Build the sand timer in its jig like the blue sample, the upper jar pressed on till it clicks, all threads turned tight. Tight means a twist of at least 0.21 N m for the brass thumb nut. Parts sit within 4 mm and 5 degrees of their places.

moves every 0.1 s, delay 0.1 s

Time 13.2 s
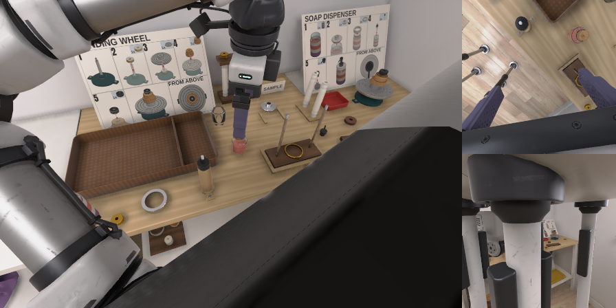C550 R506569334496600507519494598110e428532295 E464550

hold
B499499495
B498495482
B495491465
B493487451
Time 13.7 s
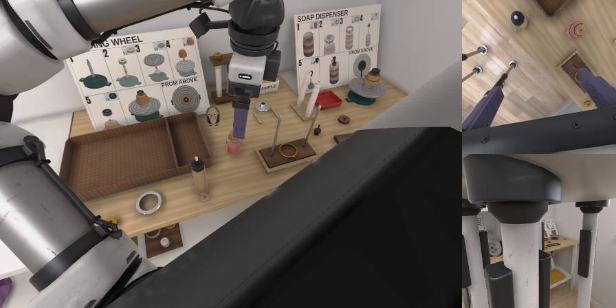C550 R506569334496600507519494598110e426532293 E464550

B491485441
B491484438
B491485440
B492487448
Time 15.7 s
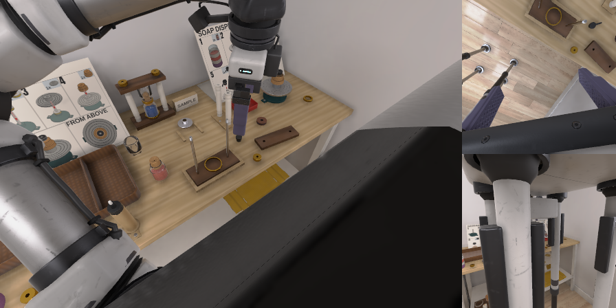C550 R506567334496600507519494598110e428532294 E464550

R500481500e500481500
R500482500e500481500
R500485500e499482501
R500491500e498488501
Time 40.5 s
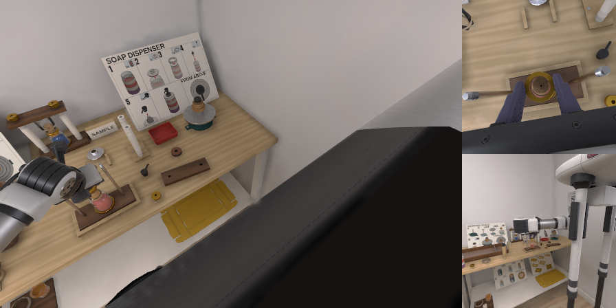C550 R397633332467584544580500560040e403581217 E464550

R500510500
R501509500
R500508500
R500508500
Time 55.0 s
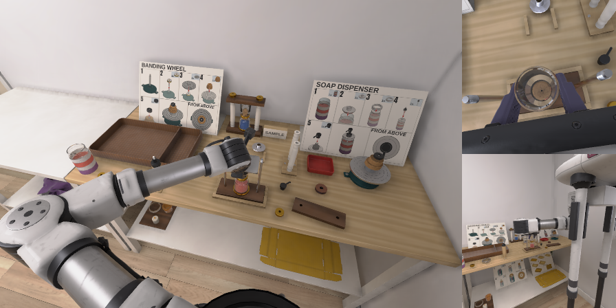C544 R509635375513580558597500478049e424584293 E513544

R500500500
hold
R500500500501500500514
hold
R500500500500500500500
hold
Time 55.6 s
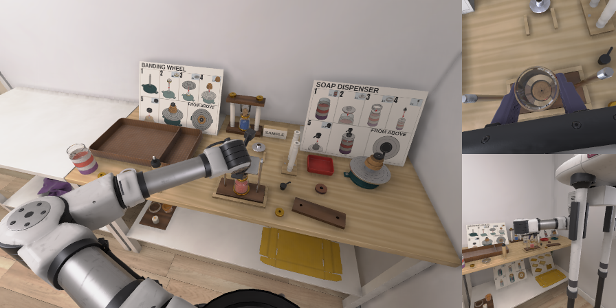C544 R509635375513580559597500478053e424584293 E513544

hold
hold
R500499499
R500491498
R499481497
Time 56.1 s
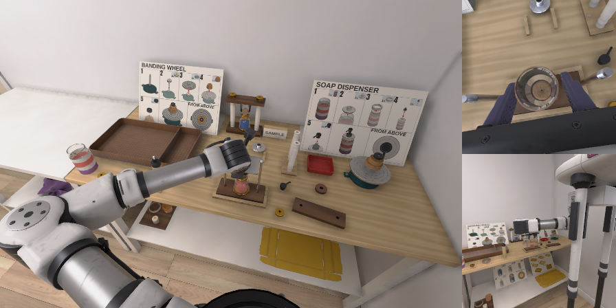C544 R509634375513580559597500478063e424584293 E513544

R498475495
R498471495
R499467497
R500466499
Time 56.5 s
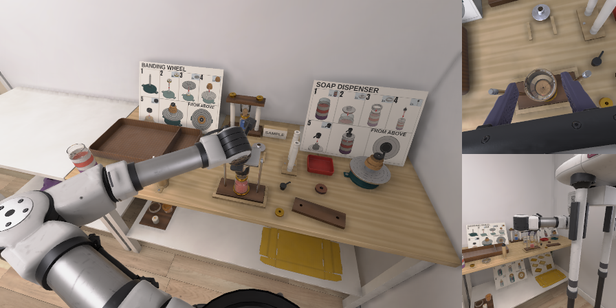C544 R508622373513580559597500478063e423578291 E513544

R500473499
R500481500
R499490501
hold
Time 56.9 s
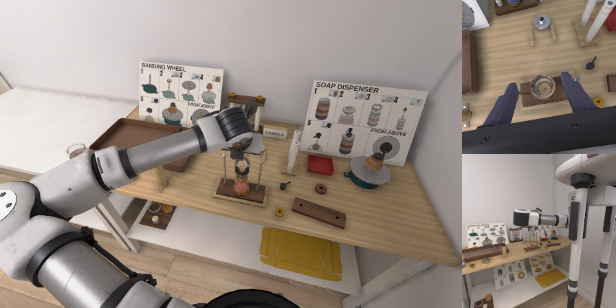C544 R508611373513580559597500478063e424571291 E513544

R500500500
hold
R502500501500500500485
R511499505498500501500
R522499511497501501500e516489525
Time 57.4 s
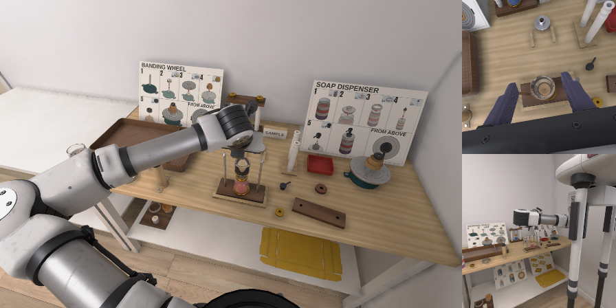C544 R509611373513580558597500478063e424571291 E513544

R535500517495502501500
R544500521494502502500
R549501522493502502500
R550501523493502502500
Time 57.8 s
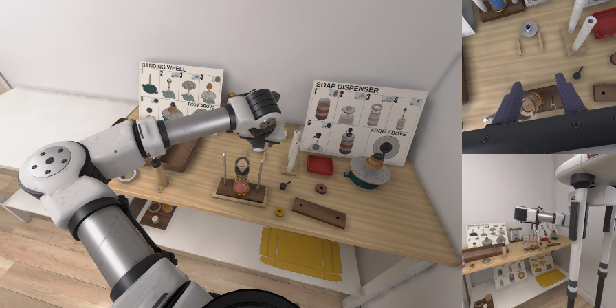C544 R525611381513585551597500475048e435566307 E513544

R550503523494502502500
R549506523494502502500
R544512521494503502500
R537518517494503501500
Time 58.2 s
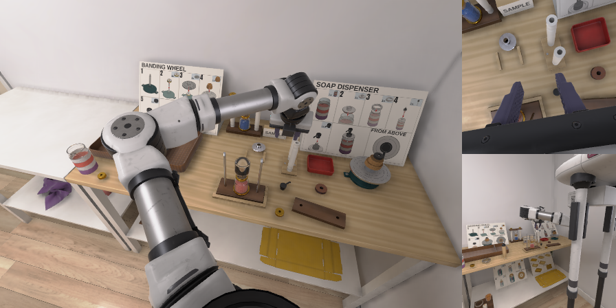C544 R547613391511590542596501472048e457565325 E513544

R523521510495502501500
R510520505
R502512502
R500504500500500500500
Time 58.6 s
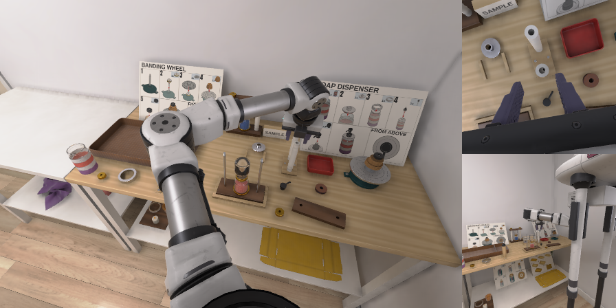C544 R556621395511593536595500470048e469569332 E513544

hold
R500500500
R500501501
R502507504
R506514508
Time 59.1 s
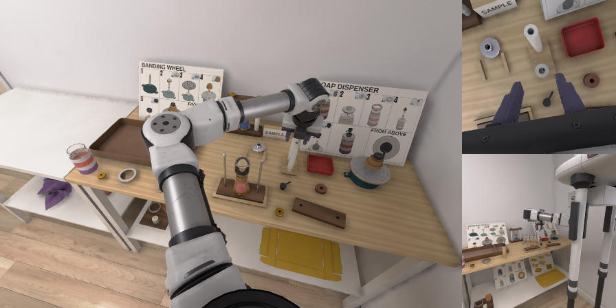C544 R556622395511593536595500470048e470569332 E513544

R508521511
R507525511
R504525507
R502523503
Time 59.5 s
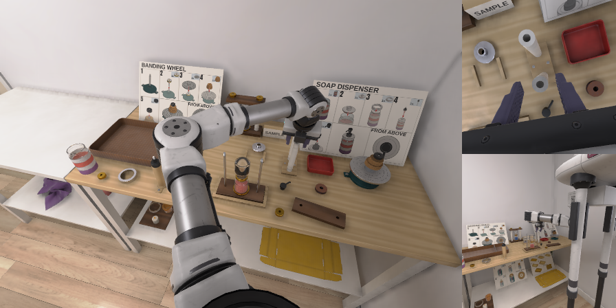C544 R559630399511593535595500470048e474574334 E513544

R501520501
R500516500
R500509500
R500503500
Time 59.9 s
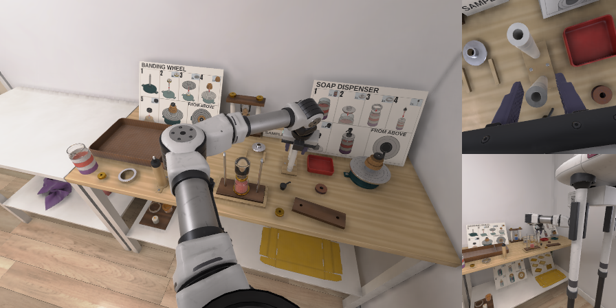C544 R559639400511593536595500470048e475578334 E513544

hold
hold
R500500500500500499460
R500500500500500499460
R500499500500500500460
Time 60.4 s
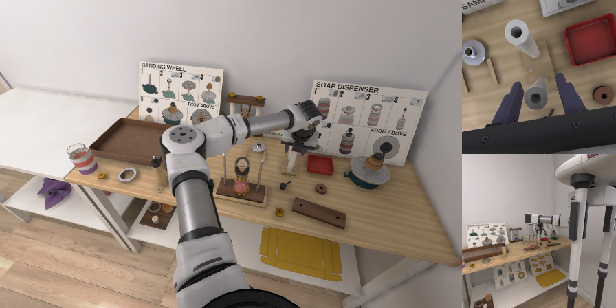C544 R559640400512593536595500470048e474579334 E513544

R500499500500500500460
R500500500500500500472
hold
R500494500
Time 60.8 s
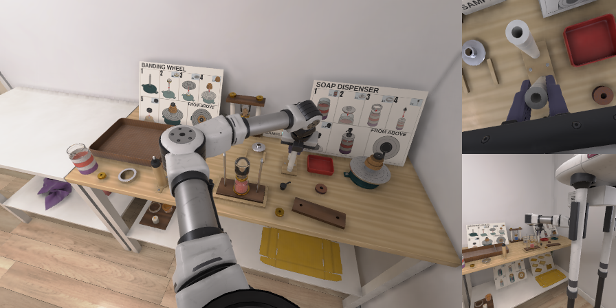C544 R559639400512593536595500470021e474579334 E513544

R500484500
R500472500
R499465500
R499457500500499500500
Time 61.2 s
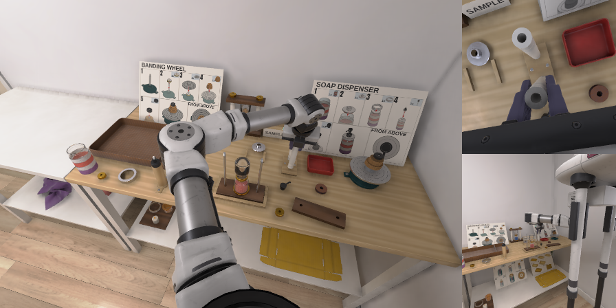C544 R559633400512593536595500470021e474575334 E513544

R499449501
R499444500500498500500
R497442498500498500500
R490445492500498500500
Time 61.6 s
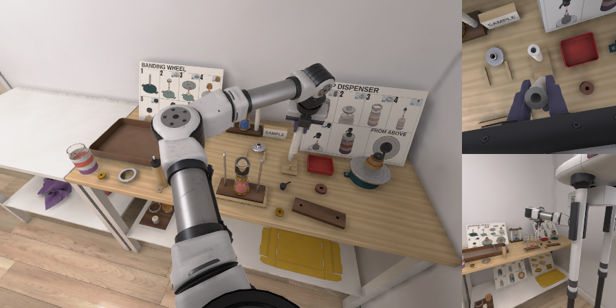C544 R559611400511593536596499472021e475565333 E513544

R480451483500497500500
R470463474500496500500
R462478467500496500500e462490479
R458490463499497500500
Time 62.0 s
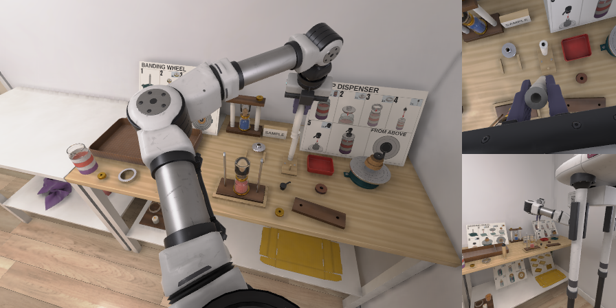C544 R551590393510592537597499476021e468554327 E513544

R456497461499497500500
R456500461499497500500
R458502462499497500500
R465505468499497500500
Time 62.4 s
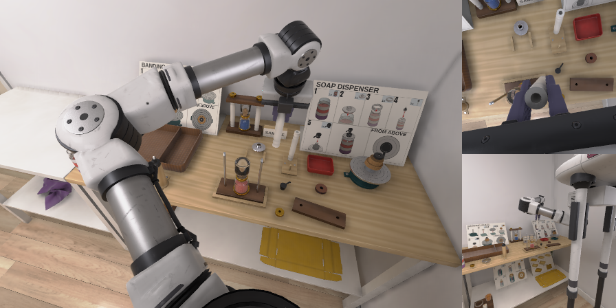C544 R532588376508592538598500480021e448553315 E513544

R474508477
R485508486500499500500
R494504494
hold
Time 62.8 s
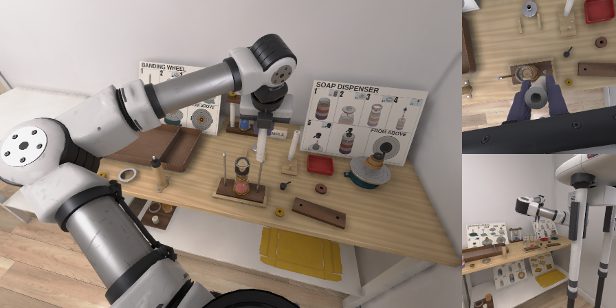C544 R520590366507592538599500483021e437555304 E513544

hold
R505502508499500500500
R510503514
R510505513500500501500
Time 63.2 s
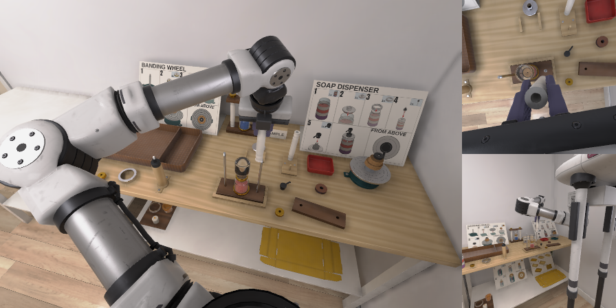C544 R521591367507593537599499484021e437555305 E513544

R506507509500500501500
R503507504
R501507501
R500507500
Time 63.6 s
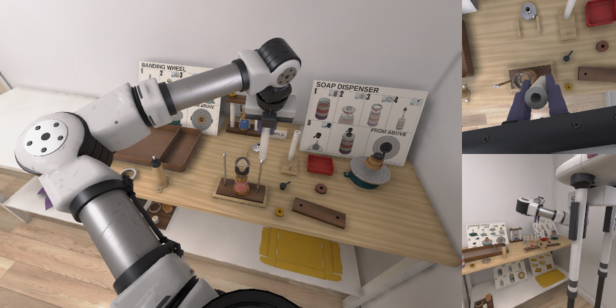C544 R524593371506593537599500484021e441555309 E513544

R500507500
R500505500
hold
hold
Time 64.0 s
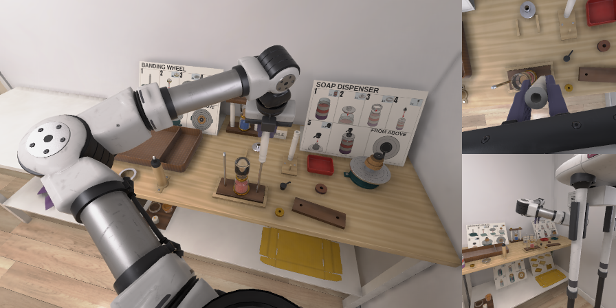C544 R524596371506593537599500484021e440556309 E513544

hold
R500510500
R500522500
R500533500
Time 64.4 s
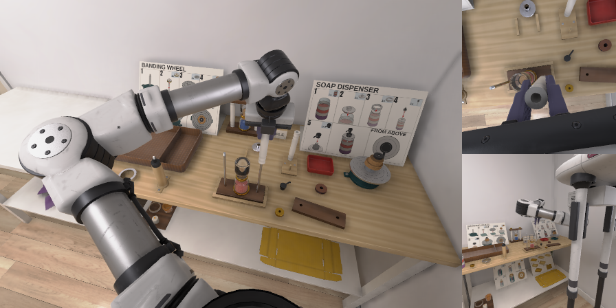C544 R524599371506593537599500484021e440557309 E513544

R500540500e496522503
R501543500
R501544500
R501543499
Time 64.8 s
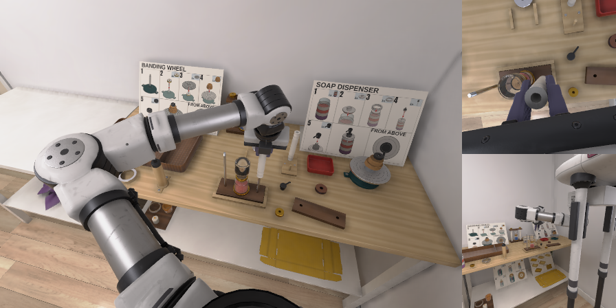C544 R524617371506593537599500484021e439566311 E513544

R501541499501500499500
R501533500
R500524500
R501516500
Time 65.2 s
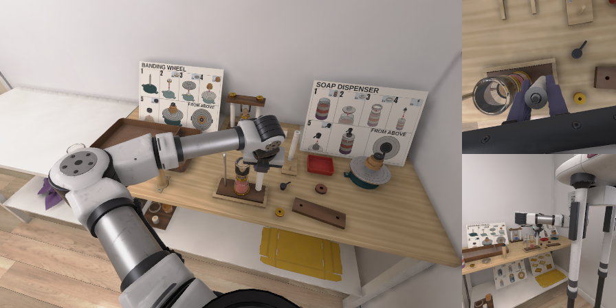C544 R524633371506593537599500484021e438574311 E513544

R501512500
R501506500
R500502500
hold
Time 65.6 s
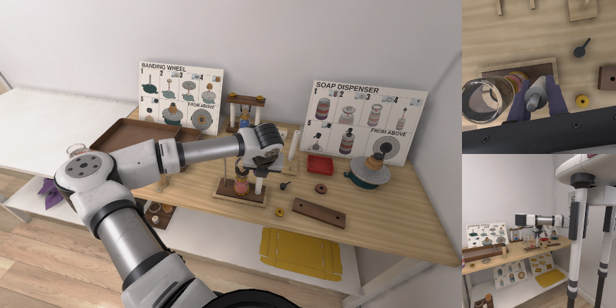C544 R524637371506593537599500484021e438577312 E513544

hold
R501500500500500500510
hold
hold
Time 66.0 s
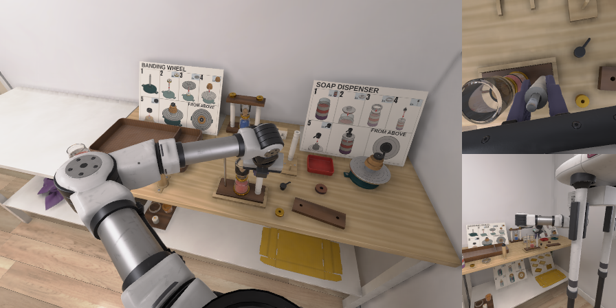C544 R524637371506593537599500484021e438577312 E513544

hold
hold
hold
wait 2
R499498500
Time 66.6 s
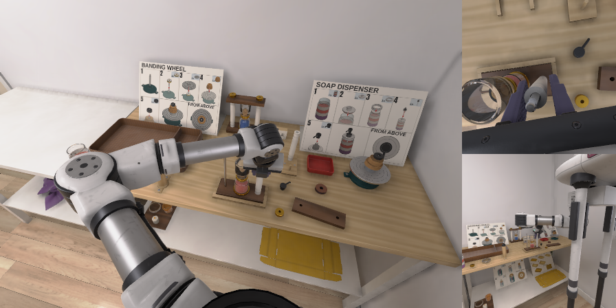C544 R524637371506593537599500484031e438577312 E513544

R499490499
R500480498
R500473498
R499469498
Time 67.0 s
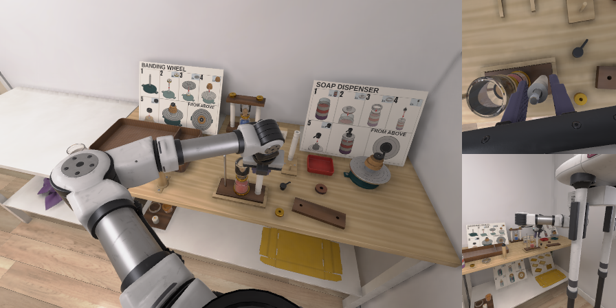C544 R524633370506593537599500484031e438574311 E513544

R499465499
R500464499
R500470500
R500479500
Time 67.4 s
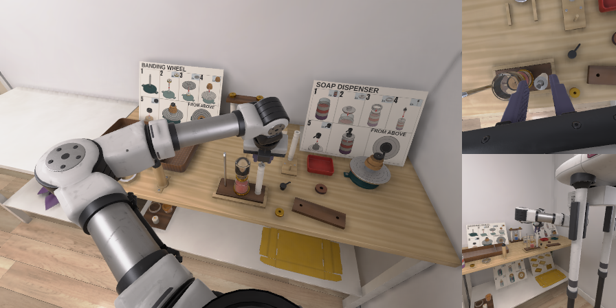C544 R524618370506593537599500484031e438567310 E513544

R500490500
R500497501
hold
hold
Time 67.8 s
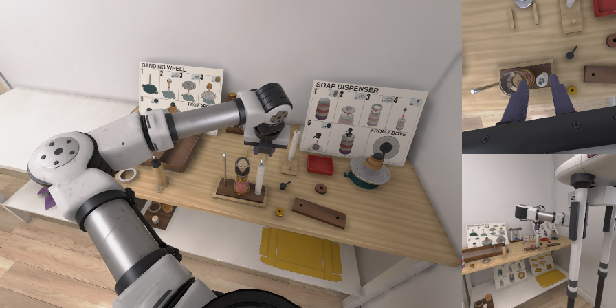C544 R524612370506593537599500484031e438564310 E513544

R507500508500501500517
R516500517
R526501527500502500500
R534500534500504500500
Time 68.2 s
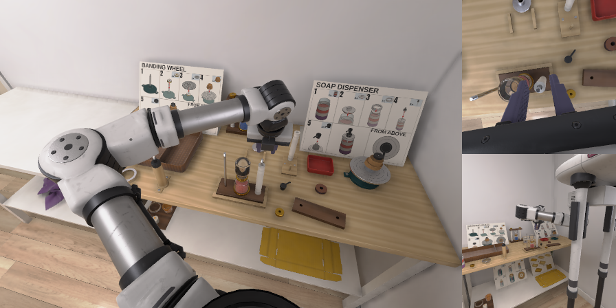C544 R527612373506593537599500483031e442564313 E513544

R538499539501504500500
R539500541501504500500
R540501542501504500500
R540504542501504500500
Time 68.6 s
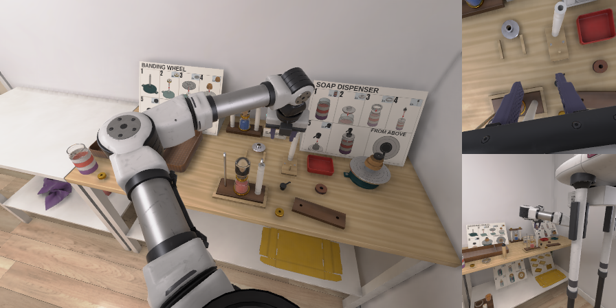C544 R543612390509593537597500477048e458565326 E513544

R537510538501504499500
R532517533501504499500
R520521521501503500500
R509520509501502500500
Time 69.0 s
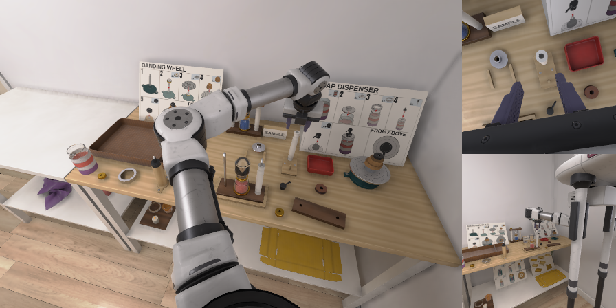C544 R559616406511593536596499471048e477568334 E513544

R502512503
hold
R500500500
hold
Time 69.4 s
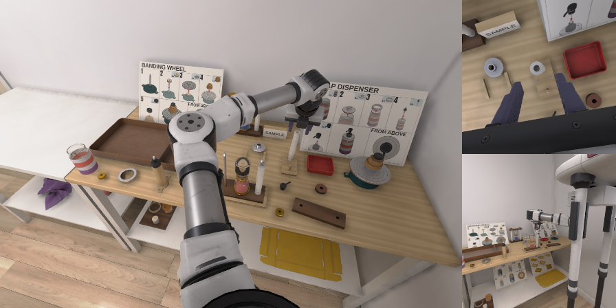C544 R561621409512592537595500470048e480571336 E513544

R500501501
R502507506
R504514511
R505521515
R504525515
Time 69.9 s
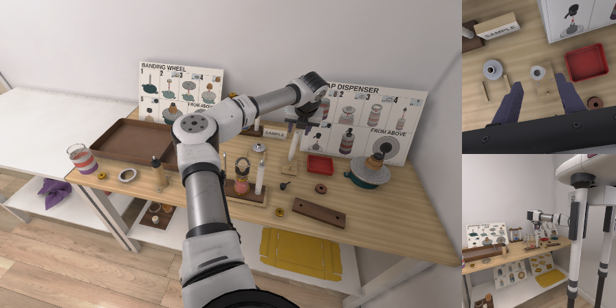C544 R562624411512592536595500470048e482573336 E513544

R502525510
R501523505
R500521501
R501517500
